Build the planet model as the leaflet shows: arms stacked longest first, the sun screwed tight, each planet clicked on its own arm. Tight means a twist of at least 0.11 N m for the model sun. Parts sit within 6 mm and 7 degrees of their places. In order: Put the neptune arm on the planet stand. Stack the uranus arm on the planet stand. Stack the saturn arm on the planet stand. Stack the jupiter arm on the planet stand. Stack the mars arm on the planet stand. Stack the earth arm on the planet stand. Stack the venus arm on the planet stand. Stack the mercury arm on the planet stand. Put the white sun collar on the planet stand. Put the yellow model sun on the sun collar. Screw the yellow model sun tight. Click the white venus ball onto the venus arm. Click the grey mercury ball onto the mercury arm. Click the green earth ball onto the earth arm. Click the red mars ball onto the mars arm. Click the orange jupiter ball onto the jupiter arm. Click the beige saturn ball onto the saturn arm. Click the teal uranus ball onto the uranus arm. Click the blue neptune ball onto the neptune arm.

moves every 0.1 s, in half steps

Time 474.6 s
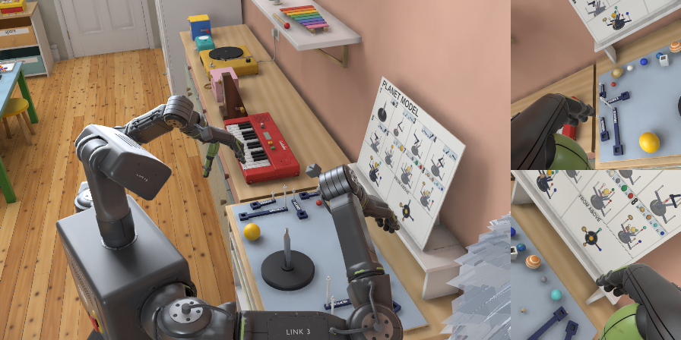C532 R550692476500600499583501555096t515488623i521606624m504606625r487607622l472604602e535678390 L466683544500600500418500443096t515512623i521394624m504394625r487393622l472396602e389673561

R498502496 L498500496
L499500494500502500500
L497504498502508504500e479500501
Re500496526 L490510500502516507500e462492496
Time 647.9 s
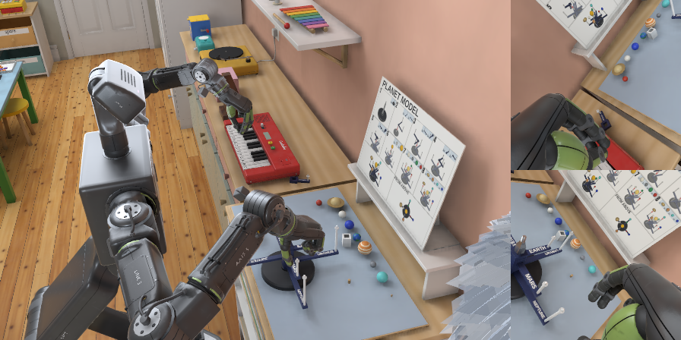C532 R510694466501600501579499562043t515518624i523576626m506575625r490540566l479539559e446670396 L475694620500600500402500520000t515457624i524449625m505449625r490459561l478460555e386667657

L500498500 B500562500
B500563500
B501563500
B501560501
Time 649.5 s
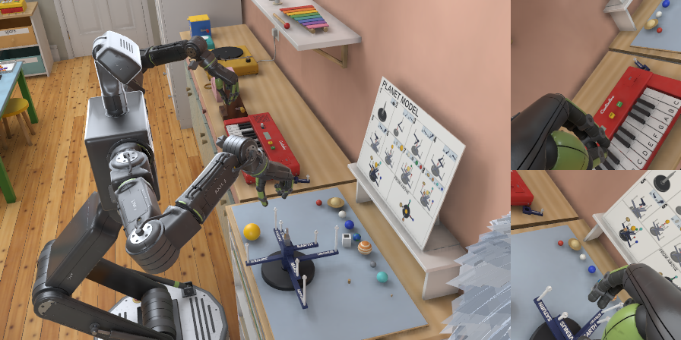C532 R499694520500600501579499562043t515518624i523576626m506575625r490540566l479539559e434670450 L463694674500600500402500520000t515457624i524449625m505449625r490459561l478460555e374667710

hold
hold
hold
R508510528500496500500t500505500i500495500m500495500
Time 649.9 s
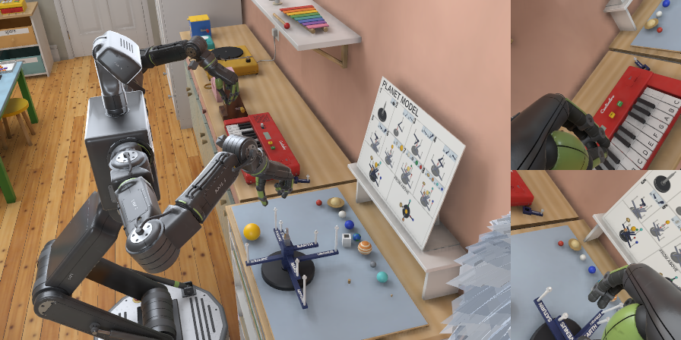C532 R499694520500600501579499562043t515518624i523576626m506575625r490540566l479539559e434670450 L463694674500600500402500520000t515457624i524449625m505449625r490459561l478460555e374667710

R519520561500490500500
R530530588500484500500i500495500m500495500
R535536604500482500500t500504500i500495500m500496500
R535538612500480500500t500504500
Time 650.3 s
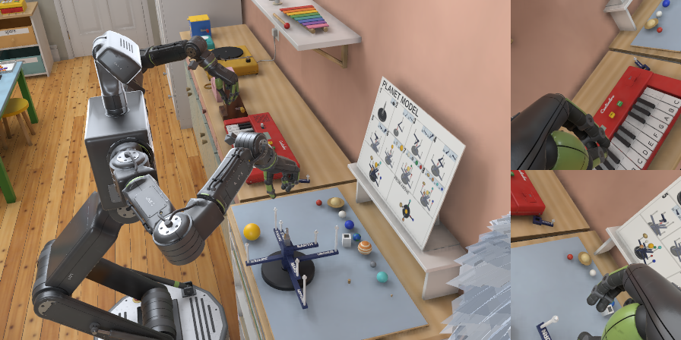C532 R504700537500600501572499569032t515523624i523570626m506570625r490540566l479539559e449671457 L463694674500600500402500520000t515457624i524449625m505449625r490459561l478460555e374667710

R535538612500480500500t500502500i500498500m500499500
R535540612500480498500t501510498i500494499m500495499r500500498l500500499e586508574
R535540612500478498500t500503499i500498499m500498499r500500499l501500500
R535536612500478498500t501511497i500494498m500494498r500500498l500501498
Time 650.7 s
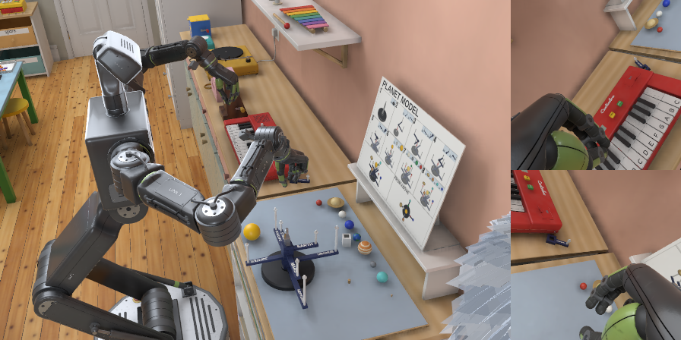C532 R512709562500600501560500580020t516530623i523564625m506565625r490540565l479539559e468674474 L463694674500600500402500520000t515457624i524449625m505449625r490459561l478460555e374667710

R535536612500480498500t499496501i500503500m500502501r500500501l500500501
R536538610500480498500l500500501
R536538610500480498500
R538538610502480498500
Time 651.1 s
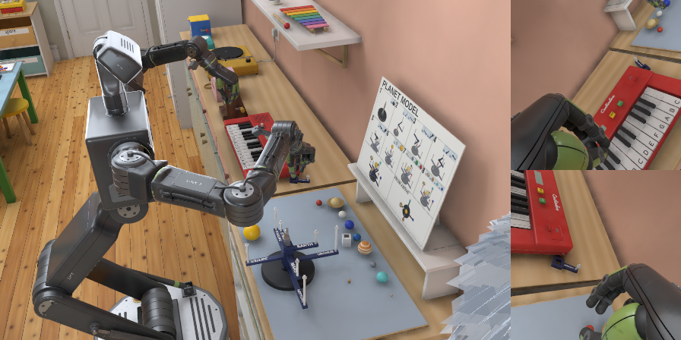C532 R519717587499600500547500588025t515527624i523567625m506567625r490540566l479539560e481678495 L463694674500600500402500520000t515457624i524449625m505449625r490459561l478460555e374667710

R536538610502478498500e533516612
R536542608500478498500
R535544602500480498500
R530550588500482498500
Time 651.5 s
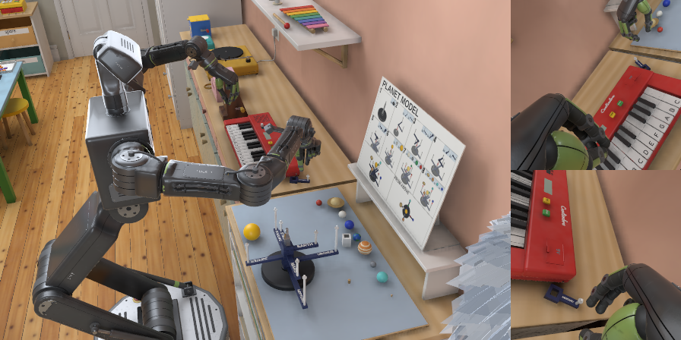C532 R526726608499600500534500594026t515526624i523567625m506567625r490540566l479539560e486683521 L463694674500600500402500520000t515457624i524449625m505449625r490459561l478460555e374667710

R524552571502486498500
R516554540502490498500
R509550516500494498500
R504530501500496498500
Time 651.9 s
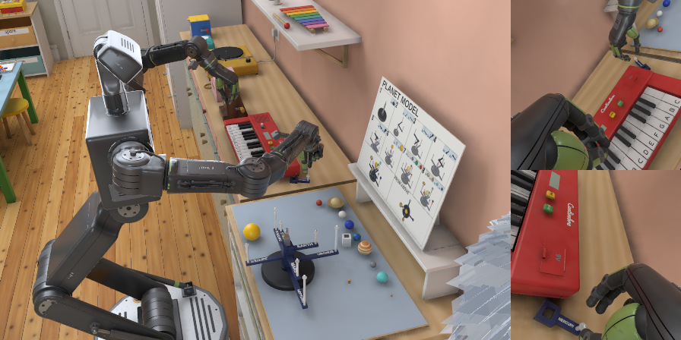C532 R530739622500600500525500597026t515526624i523567625m506567625r490540566l479539560e484689536 L463694674500600500402500520000t515457624i524449625m505449625r490459561l478460555e374667710

hold
R501498496
hold
hold
hold
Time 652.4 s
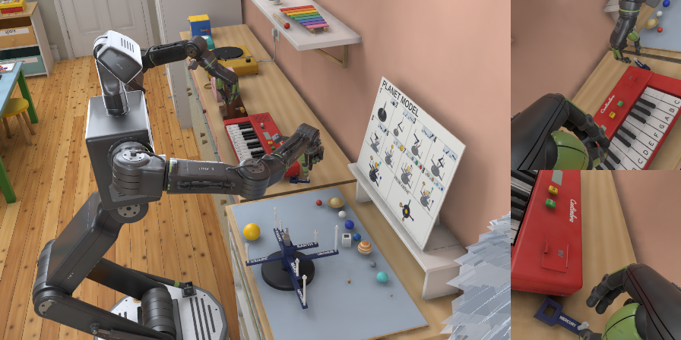C532 R531740622500600500524500597026t515526624i523567625m506567625r490540566l479539560e484690536 L463694674500600500402500520000t515457624i524449625m505449625r490459561l478460555e374667710

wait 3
R497504497
R495512495502498500500
R495522493502496500500
R497528493500496500500
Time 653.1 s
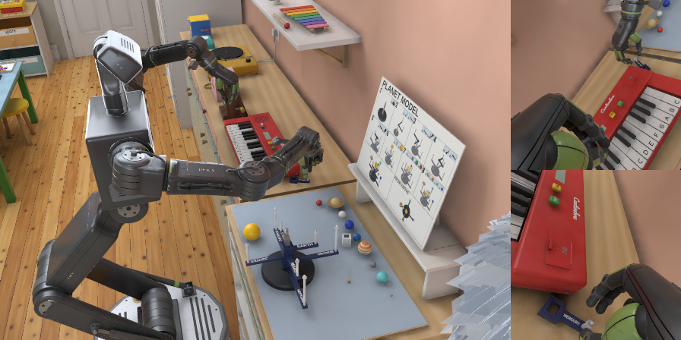C532 R530743621500600501522499597026t515526624i523567625m506567625r490540566l479539560e484692535 L463694674500600500402500520000t515457624i524449625m505449625r490459561l478460555e374667710

R497530497500496500500
R498524500
R497516497
R498508498
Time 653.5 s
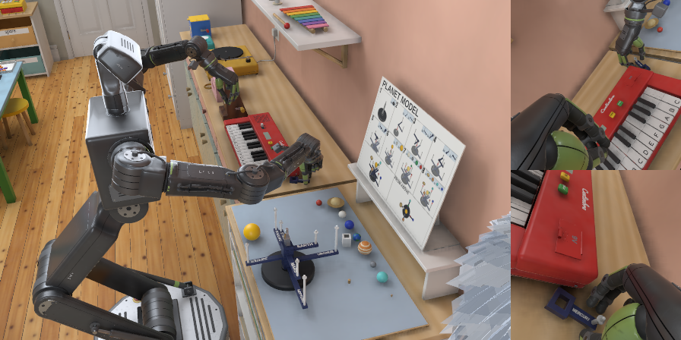C532 R530749621500600501521499598026t515526624i523567625m506567625r490540566l479539560e483695536 L463694674500600500402500520000t515457624i524449625m505449625r490459561l478460555e374667710

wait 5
R499500496
hold
hold
hold
Rt500505501i500492501m500495500
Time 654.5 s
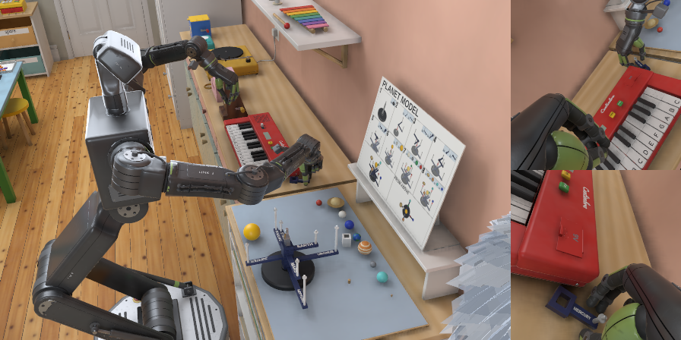C532 R530749621500600501521499598026t515527624i523567625m506567625r490540566l479539560e483695537 L463694674500600500402500520000t515457624i524449625m505449625r490459561l478460555e374667710

hold
Rt500505500i500495500m500495500
Ri500498499m500499500
Rt500509498i500496499m500497499r500500499l500500499
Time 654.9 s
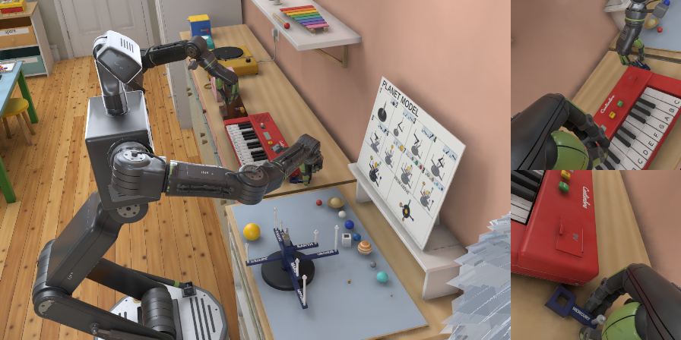C532 R530749620500600501521499598017t516530625i523560625m506562626r490540566l479539560e483695537 L463694674500600500402500520000t515457624i524449625m505449625r490459561l478460555e374667710

Rt500512497i500494499m500495498r500500497l501500497
Rt501513496i499494498m500494497
R498500498i499494498m500496498r500500497
R503500497500504498500i499494498r500500497l501500497
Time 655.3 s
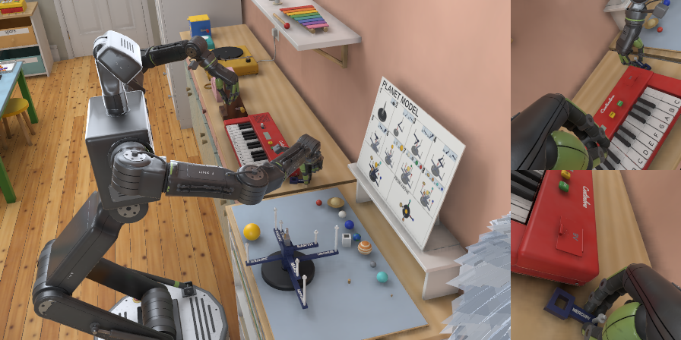C532 R530749621500600501521499598010t515534624i524558625m506560624r490540563l479539557e483695537 L463694674500600500402500520000t515457624i524449625m505449625r490459561l478460555e374667710

R509498496500506498500
R520498494500510500500r500500497
R528498496502516500500r500500497l500500498
R529498496502518500500e499490512
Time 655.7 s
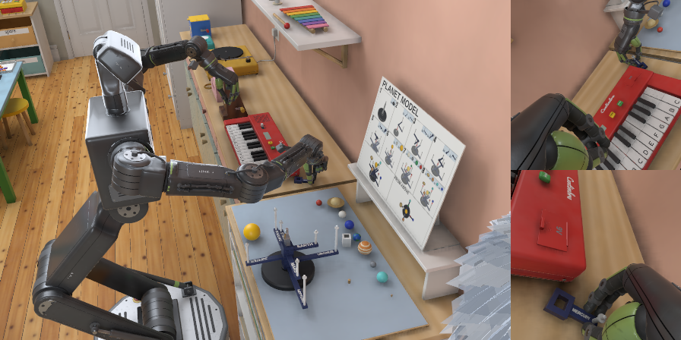C532 R535749620500600501530499595010t515534624i524558625m506560624r490540559l479539554e483694538 L463694674500600500402500520000t515457624i524449625m505449625r490459561l478460555e374667710

R528498494500516500500e499490514
R522498492500512498500r500501498l500501498e502492511
R513498497500508498500
hold
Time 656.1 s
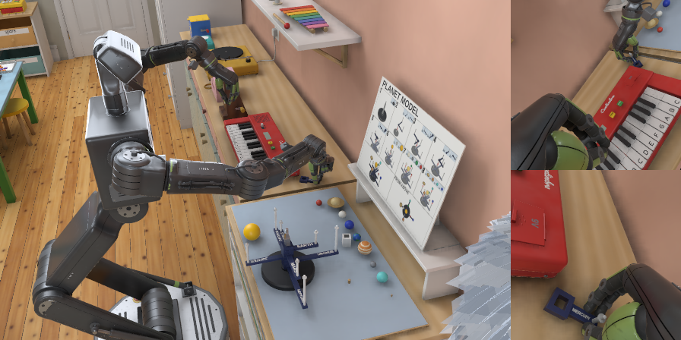C532 R539749619500600501538499593010t515534624i524558625m506560624r490541557l479540552e483692540 L463694674500600500402500520000t515457624i524449625m505449625r490459561l478460555e374667710

R500498498
Ri499493498r499501499l500501499
hold
Rt501507498i499495498m500497499l500501500
Rt500503500i499499500m500499500r501500500l500500501
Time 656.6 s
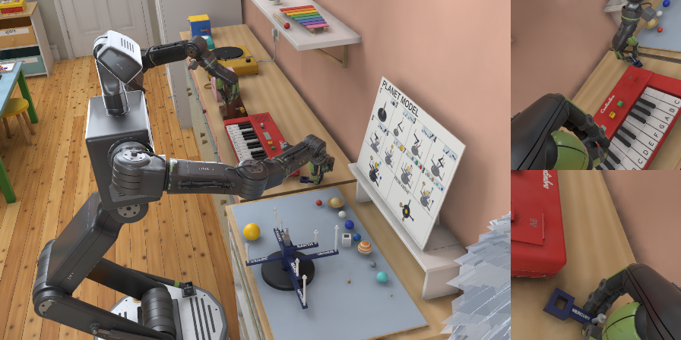C532 R540749619500600501538499593010t515534624i524558625m506560624r490541556l478541551e483692540 L463694674500600500402500520000t515457624i524449625m505449625r490459561l478460555e374667710

Rt500499500i500502500m500501500r501499501l500499501
R498498498t500497500i500504500m500503500
Rt500495500i500505500m500505500
Rt500485500i500515500m500514500r499500503l500500502
Rt500483500i500513500m500512501r500499504l501499503
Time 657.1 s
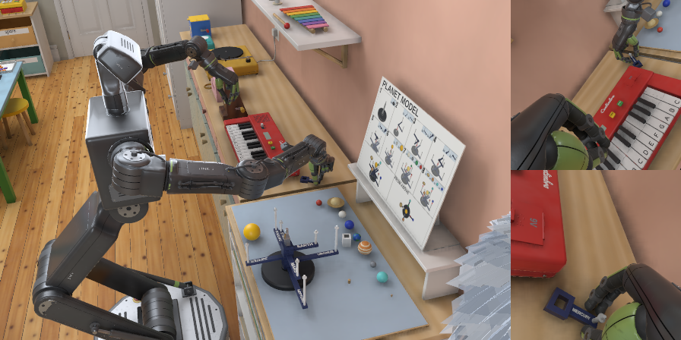C532 R540749619500600501538499593022t515529624i524565625m506566625r491540558l478540552e483692540 L463694674500600500402500520000t515457624i524449625m505449625r490459561l478460555e374667710

Rt500483500i500512500r500500507
Ri500504500r500500505l501499505
Rt500501500
Rt500505500r500500502
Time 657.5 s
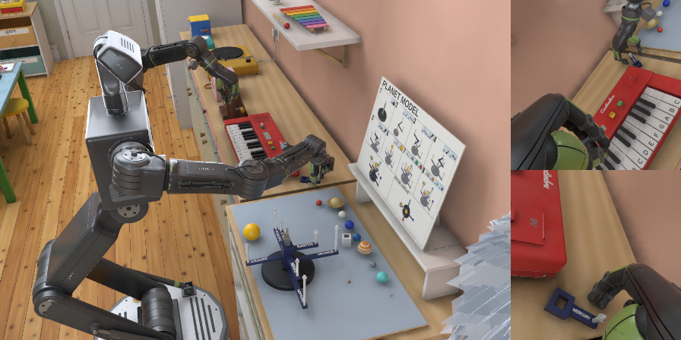C532 R540749619500600501538499593046t515513624i524575625m506574625r490540564l479539558e483692540 L463694674500600500402500520000t515457624i524449625m505449625r490459561l478460555e374667710

R498496498r500500502l500500502
R498494498t500503500
R498490498
R498488498i500499500
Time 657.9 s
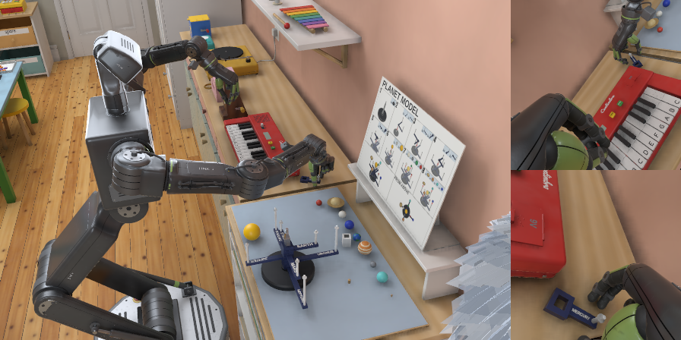C532 R539749619500600501538499593041t515519624i524575625m506574625r490540566l479539559e483692539 L463694674500600500402500520000t515457624i524449625m505449625r490459561l478460555e374667710

R494484499
R487482501500498500500
R477488503500496500500
R470494506500496500500
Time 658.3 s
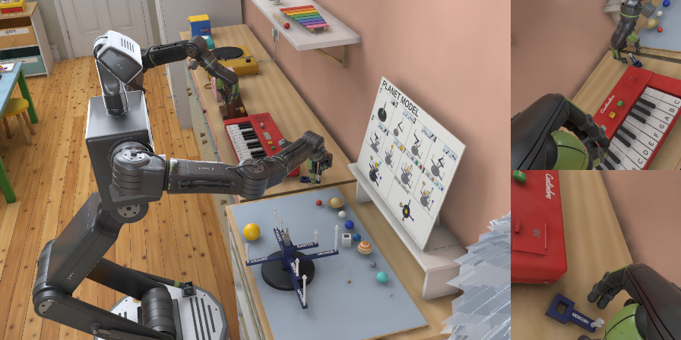C532 R537746620501600501536499593041t515519624i524574625m506574625r490540566l479539559e484691538 L463694674500600500402500520000t515457624i524449625m505449625r490459561l478460555e374667710

R468498507500496500500
R468500507500496500500
R470502506500496502500
R476504505500496500500
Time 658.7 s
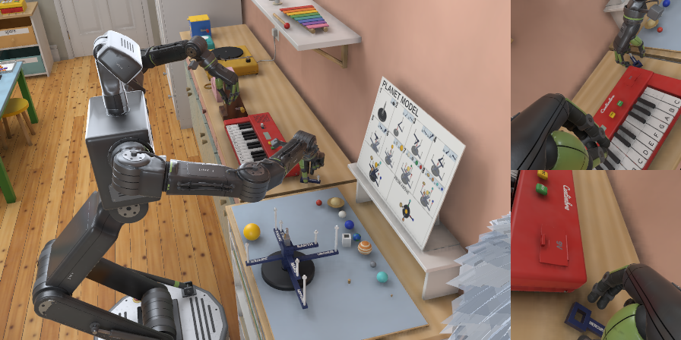C532 R531746622500600501533499594041t515519624i524574625m506574625r490540566l479539559e484692535 L463694674500600500402500520000t515457624i524449625m505449625r490459561l478460555e374667710

R485508503
R492512500
R498510500
R498506498
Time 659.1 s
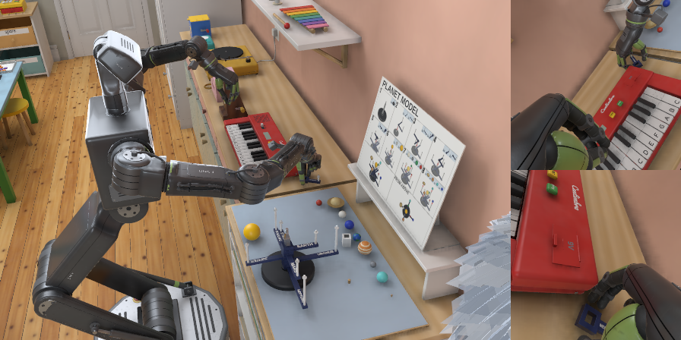C532 R529749623500600501532499595041t515519624i524574625m506574625r490540566l479539559e483693535 L463694674500600500402500520000t515457624i524449625m505449625r490459561l478460555e374667710

R498502498
hold
hold
R500498498500498500500t500504500i500495500m500495500
hold
